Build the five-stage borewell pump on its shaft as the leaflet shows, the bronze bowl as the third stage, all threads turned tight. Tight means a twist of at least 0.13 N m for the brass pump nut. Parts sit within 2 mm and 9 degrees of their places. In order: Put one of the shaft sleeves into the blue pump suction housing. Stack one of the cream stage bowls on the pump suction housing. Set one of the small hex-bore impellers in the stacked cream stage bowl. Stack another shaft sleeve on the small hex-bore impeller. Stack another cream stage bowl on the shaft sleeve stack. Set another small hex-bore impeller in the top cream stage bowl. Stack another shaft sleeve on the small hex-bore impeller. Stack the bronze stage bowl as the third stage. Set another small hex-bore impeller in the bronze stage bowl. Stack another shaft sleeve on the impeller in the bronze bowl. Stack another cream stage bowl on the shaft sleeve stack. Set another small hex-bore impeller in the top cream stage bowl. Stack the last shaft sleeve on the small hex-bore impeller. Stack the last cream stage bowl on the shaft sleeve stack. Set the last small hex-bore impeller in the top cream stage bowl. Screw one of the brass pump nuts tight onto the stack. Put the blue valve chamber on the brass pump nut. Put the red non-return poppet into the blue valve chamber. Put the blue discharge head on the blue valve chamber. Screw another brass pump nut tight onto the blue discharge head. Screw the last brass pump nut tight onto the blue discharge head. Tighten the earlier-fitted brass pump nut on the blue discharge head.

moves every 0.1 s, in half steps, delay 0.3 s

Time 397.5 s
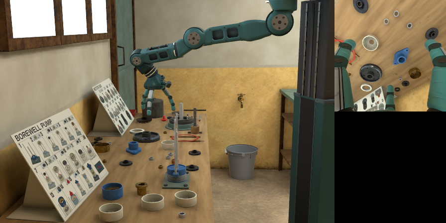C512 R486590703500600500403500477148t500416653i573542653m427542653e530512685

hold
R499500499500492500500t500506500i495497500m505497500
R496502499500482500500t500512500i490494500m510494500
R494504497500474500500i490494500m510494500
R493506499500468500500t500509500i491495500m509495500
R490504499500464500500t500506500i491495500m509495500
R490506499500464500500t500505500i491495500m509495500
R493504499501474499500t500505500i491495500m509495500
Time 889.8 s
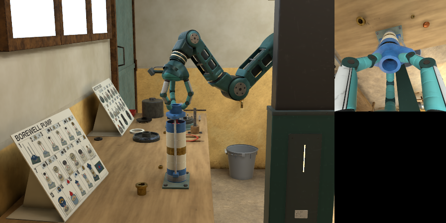C512 R508570613500600500574500567039t500471652i524514652m476514652e566558640

R501506501i475481485m525480484
R501506501i475481485m525480484
R501506501i475481485m525480484
R501506501i475481485m525480484
R501506501i475481485m525480484
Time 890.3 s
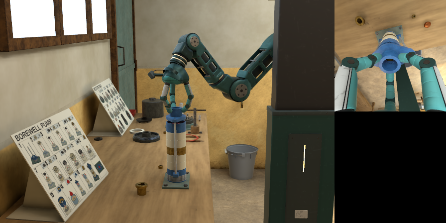C512 R508572612500600500574500568040t500471652i524514652m476514652e567560640

R501504501i475481485m525480484
R501500501i475481485m525480484
Ri475481485m525480484
Ri475481485m525480484
Ri475481485m525480484
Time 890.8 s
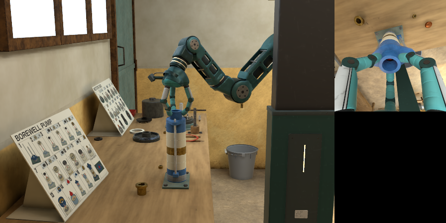C512 R508575612500600500574500568040t500471652i524514652m476514652e568561641

R501498501t500513495i486489493m515488493
Rt500501500i498499500m502499500
R501496501t500499500i501500500m499500500
Rt500499500i501501500m499501500
R500490500t500499499i501501499m499501499
R500476500t500498499i502501499m498501499
R500466500i502501500
R503466500i502501500m498501500
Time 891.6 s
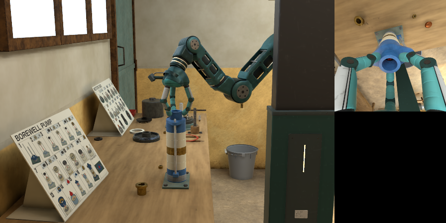C512 R508575613500600500574500568044t500469653i525515652m474515653e568561641

R503474500t500499501i502501501
R500488500
Ri502501501m499501501
R500500500i501501500
hold
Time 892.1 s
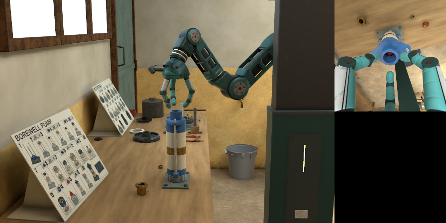C512 R508567613499600500574501567049t500467652i528516652m472516652e565557639

hold
R487500527500504500500t500502500i498499500m502499500
R475500557500510500500t500505500i496498500m505497500
R465502578500514500500t500505500
R461508585500514500500t500505500i496498500m505497500
R464522582500514500500t500505500i496498500m505497500
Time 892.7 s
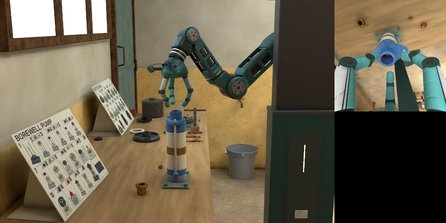C512 R506567616500600500575500566049t500467653i529516652m471517653e564557641

R469542577500512500500t500504500i496498500
R476564561500508500500t500503499i496498499m505497498
R482580544t500510496i488493495m512493494
R487590530t500502499i498499499m502499499
R493594521t500499501i501501501m497502501
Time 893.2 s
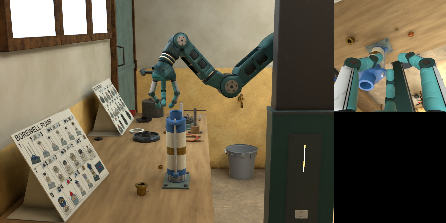C512 R497574638500600500583500556035t500475653i523513652m478512653e562557652

R494596517501498501500
R494596517m496502502
R494594517499498501500
R496590516499496501500
R494578514
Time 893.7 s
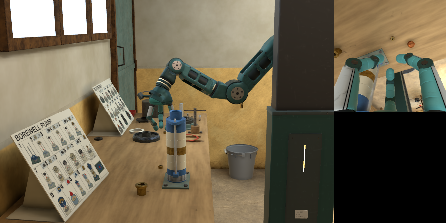C512 R494599645501600500583499556031t500476652i521512652m480512652e569565658

R497562511
R499532507
R499508501
hold
hold
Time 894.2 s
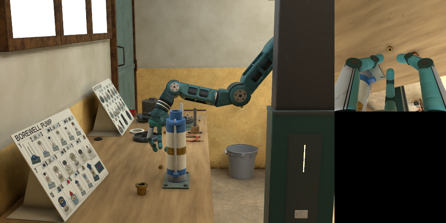C512 R493620649501600500582500557032t500476652i521512652m479512652e572568660

R501500499
hold
R500514500500494500500
R500542500500486500500
R500560500500482500500
R499562499500484500500
R499552499
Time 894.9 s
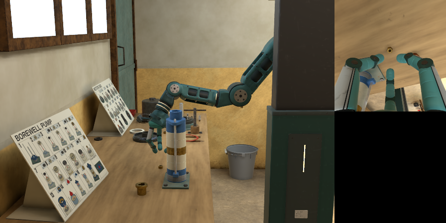C512 R492622649500600500581500559032t500476652i521512652m479512652e573568660

R501538499500496503500
R500522500
R501508501500500500500
hold
R500500500
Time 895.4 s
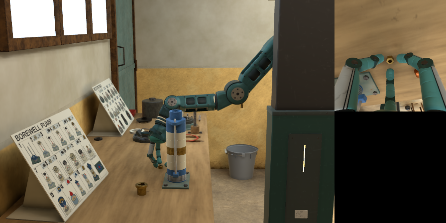C512 R492636649500600500574500568032t500476652i521512652m479512652e570566660

hold
hold
hold
Rt500503500i498499500m502499500
Rt500505500i496498500m504497500
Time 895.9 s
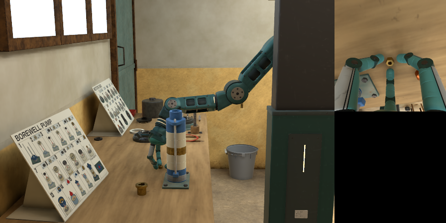C512 R492637649500600500574500568032t500476652i521512652m479512652e570566660

hold
Rt500505500i496498500m505497500
Rt500505500i496498500m505497500
Rt500505500i496498500
Rt500505500i496498500m505497500
Rt500505500i496498500m505497500
Rt500502499i498499499m503498499
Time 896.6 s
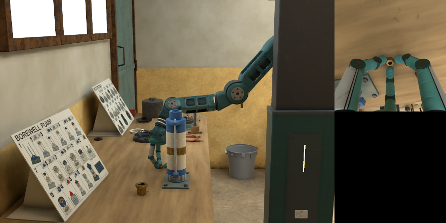C512 R492637649500600500574500568020t500483652i517510652m484509653e570566660

Rt500505497i493496496m508496495
Rt500509495i488493493m513493492
Rt500511494i486492492m514492491
R500494500
R501464499i487493493
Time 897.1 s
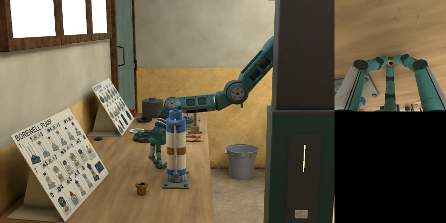C512 R492637649500600500574500568014t500486653i514508653m487507653e570566660

R501432499500498500500
R503408491500492500500
R506398483500490500500
R505396472500488500500
R507398465500486497500
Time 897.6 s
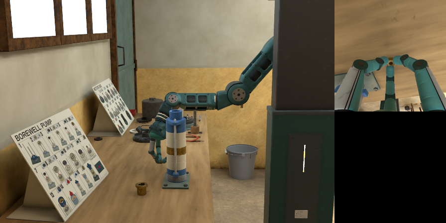C512 R492630649500600500573500568012t500487652i513508652m488507652e571567660

R510398462500484497500
R510398462499484499500
R510398459499484499500
R508398460501484499500
R510398462501486499500
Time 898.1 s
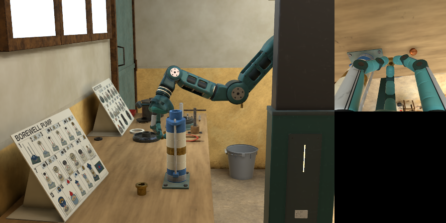C512 R494605642499600500566500575012t500487652i513508652m488507652e569565658

R511398460499486499500
R514404452499482499500
R515412442501480499500
R522438423501476499500
R528466409499472499500
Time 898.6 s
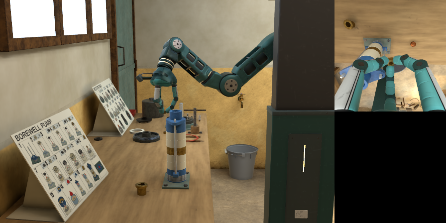C512 R497574631499600500553501585012t500487652i513508652m488507652e560555652

R530498404499472499500
R529520411500474500500
R522540438500480500500
R513546467500488500500
R504530487
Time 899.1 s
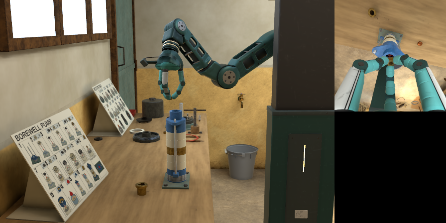C512 R503560609500600500532500595012t500487652i513508652m488507652e556547640

R501512499
hold
hold
hold
R500500497
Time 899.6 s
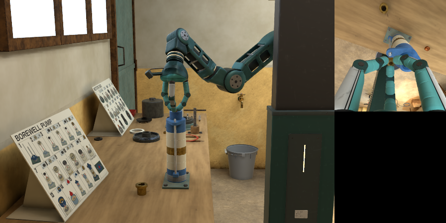C512 R507569600500600501522499598012t500487652i513508652m488507652e560551636

R499504496
R499506496
R501508499
R501510501
R500510500
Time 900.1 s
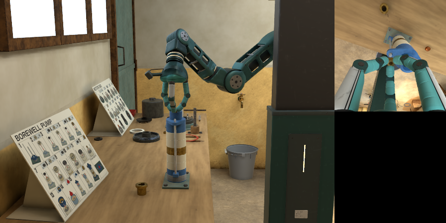C512 R507569599500600500522500598012t500487652i513508652m488507652e560551635

R500510500
R500510500
R500510500
R500510500
R501510501
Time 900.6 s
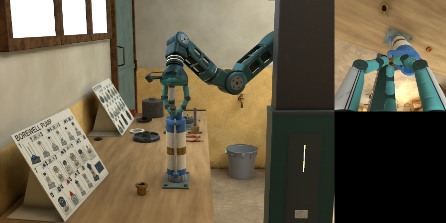C512 R507572599500600500522500598012t500487652i513508652m488507652e561552636

R501510501
R500508500
R500510500
R500510500
R500512500
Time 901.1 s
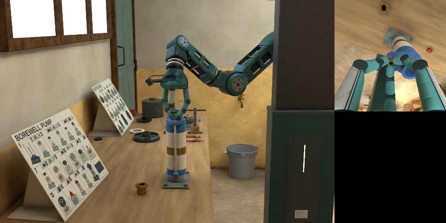C512 R507575599500600500522500598012t500487652i513508652m488507652e562553636

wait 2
Rt500507497i491494495m510495495
R499500499t500502499i497498498m503498498
R497502500501504499500t500499500i501500500m499500500
R497502500503506500500t500499500i501501500
R496502499506508500500t500498500i502501500m499501500
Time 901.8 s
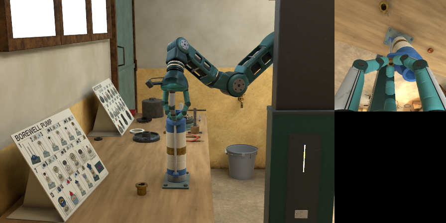C512 R507577599500600500522500598012t500487652i513508652m488507652e563554636

R494502497508512500500t500498500i502501500m499501500
R491500497508512500500t500494499i505503500m496502499
R490500499508512500500t500488500i510506500m491505499
R487500499510514501500t500486500i511507500m487507498
R486500494510514501500m488507499
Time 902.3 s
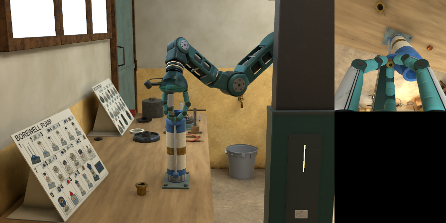C512 R506577599500600505529496596018t500484652i515509652m484509653e563553635

R483500483506508500500i505503501m493504500
R479500473m499500501
R474500475m503498501
R476500485
R480500503m505497500
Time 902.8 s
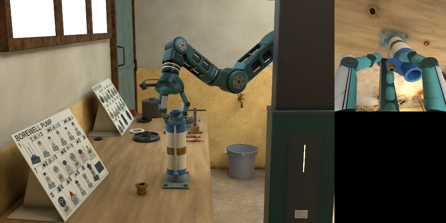C512 R502577598502599512539488591047t500469652i527515652m470517652e561549631

R485500518499500501500m502499500
R493500530
R500500540
R512504542m496503501
R517506537m492504502
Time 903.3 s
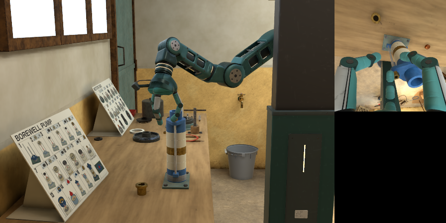C512 R497577595501599512539489591045t500469652i528516653m474515652e558544630

R524506518m491505503
R527502498m493504502
R517500480m499501500
R503500469m501499500
R497498466
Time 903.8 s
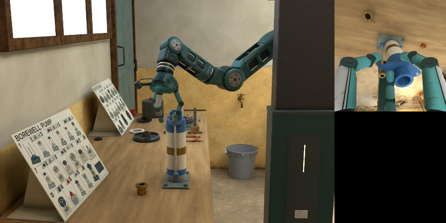C512 R499577603501599511539489591046t500469652i528516653m473516652e559549634

R493498468m505497499
R484500473m507496498
R477500483m508495498
R479502502m506496498
R485500518m501499500
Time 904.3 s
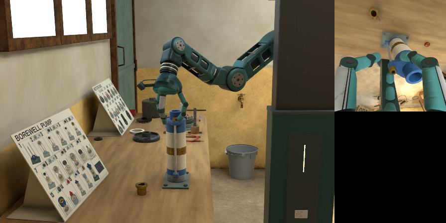C512 R501577596501599512539488591050t500469652i528516653m467519654e560548630

R495500531m499501500
R503500537m496502501
R512504537
R517506534m492505503
R524506518m490506504
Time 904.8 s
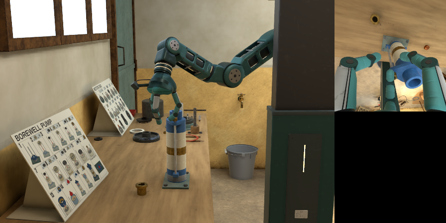C512 R496577597501599512539489591042t500469652i528516653m478513651e558545631

R527504498
R517500480m499501500
R504500470m502499499
R497498466
R491498466m505497499
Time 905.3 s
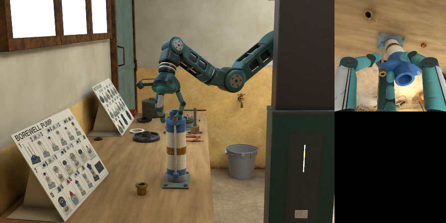C512 R500577603501599512539489591048t500469652i528516653m470517654e560550634

R484500473m507496498
R479500485m508495498
R480502503
R485500518m501499500
R493500530m499501501
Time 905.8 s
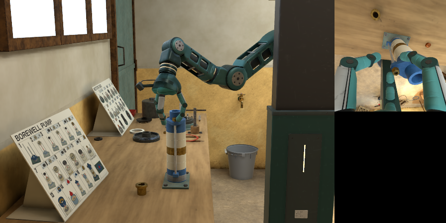C512 R500577595501599512539489591048t500469652i528516653m470517653e560546629

R503500537m496502501
R512504540m494504502
R517506534m491505503
R524506518m490506503
R530504498m492504502
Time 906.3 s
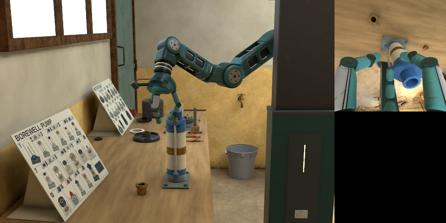C512 R496577598501599512539489591042t500469652i528516653m479512651e558545632

R531500483m499500500
R528500474m502499500
R517500483m503498499
hold
hold
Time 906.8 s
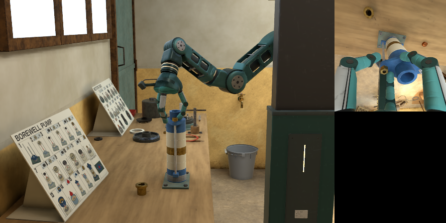C512 R502577601501599512539489591049t500469652i528516653m470517653e561551633

hold
hold
hold
R499500499
hold
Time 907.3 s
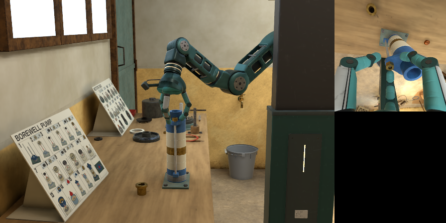C512 R505578599501599512539489591046t500469652i528516653m473516652e563552632

hold
hold
R490498499
R482498496
R482500485
R481500473
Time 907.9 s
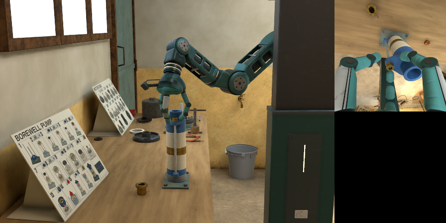C512 R504578599501599512539489591046t500469652i528516653m473516652e562552632

R479500473m505497499
R476498485m506497499
R479500502m506497499
R486500517m501499500
R496500530
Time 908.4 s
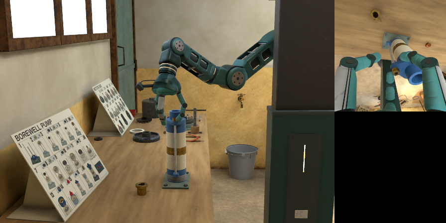C512 R500577594501599512539488591049t500469652i528516653m469518653e559546629

R503500537m498501500
R512504540m495503501
R517504534m492504502
R524504518m490506503
R527504498
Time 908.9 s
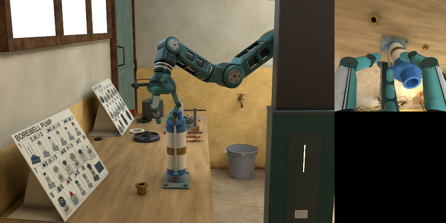C512 R496577598501599512540489591042t500469652i528516653m479512651e558545632

R517500480m499501501
R504500467m502499500
R496500468
R493500468m506497499
R484500473m507496498
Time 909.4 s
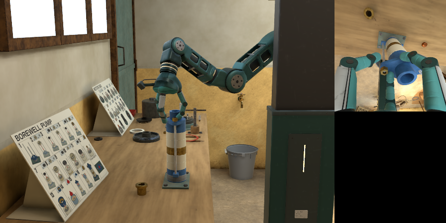C512 R501577601501599512539489591048t500469652i528516653m470517653e561550633

R477500483m508495498
R479500502m506496498
R485498518m501499500
R493500530m499501500
R503500537m496502501
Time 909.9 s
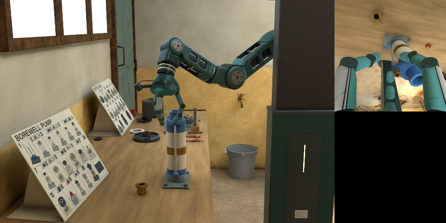C512 R498578594501599512539488591046t500469652i528516653m473516653e559545629

R512504537
R517506531m492505503
R524506518m491505503
R527504498m491505503
R517500480m499501500
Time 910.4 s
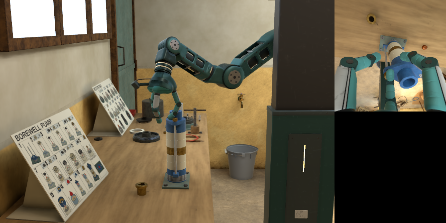C512 R497577601501599512539489591042t500469652i528516653m479512650e558546633

R505500469m502499499
R497500466
R491498466m505497499
R481498473m507496498
R476500485m508495498
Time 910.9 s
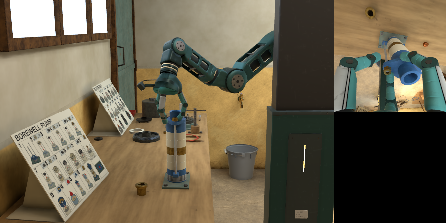C512 R501578600501599512539488591050t500469652i528516653m468518654e561550632

R480502503m506497498
R486500520m501500500
R496498530m498501501
R504500535
R512504537m494503502
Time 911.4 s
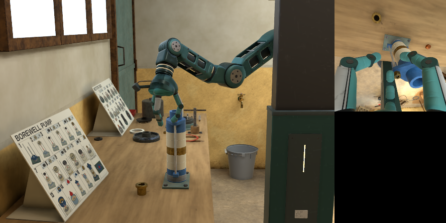C512 R497578594501599512539488591045t500469652i528516653m475515652e558544629

R516506532m492505503
R523506517m490506503
R527504498m491505503
R518500481m499501500
R504500470m502499499
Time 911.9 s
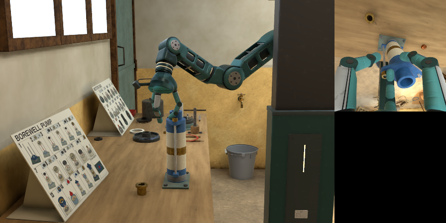C512 R497577602501599512539489591043t500469652i528516653m477513651e559548634

R496500468
R491498466m505497499
R483498472m508496498
R477500483m508495498
R480502503m506496498
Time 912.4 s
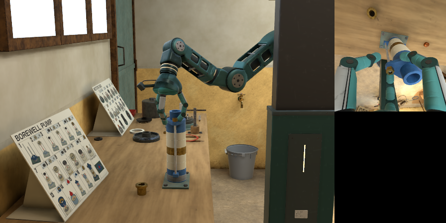C512 R501578599501599512539488591051t500469652i528516653m467519654e560549631

R486498520m501500500
R495498528m499501501
R502500535m496502501
R510504538m494503502
R517506534m492505502
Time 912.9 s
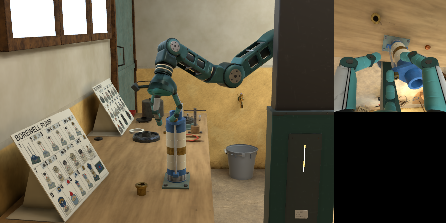C512 R496578595501599512539489591044t500469652i528516653m476514651e558544630

R524506518m491505503
R530502498m493504502
R530500481m499500500
R527500473m502499500
R517500483m502499499
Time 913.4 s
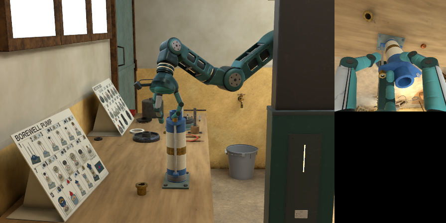C512 R499578603501599512539489591047t500469652i528516653m472516653e560549634

hold
hold
Rm501500500
R499500499
R491500497
